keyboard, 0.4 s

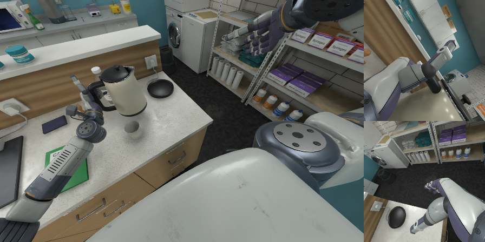R 176 155 417, -63 59 51, 76 33 56, 96, tips 15 -12 123, 21 106 124, 4 106 125, -13 107 122, -28 104 102. L -348 337 443, 40 -16 90, 92 6 -39, 0, tips 113 -47 53, 20 -36 70, 6 -36 67, -9 -33 62, -30 -49 106. Base. Head -34 54. Camera 562, 0 81 58, 100 0 0

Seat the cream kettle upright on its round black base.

B 0 -19 0.1
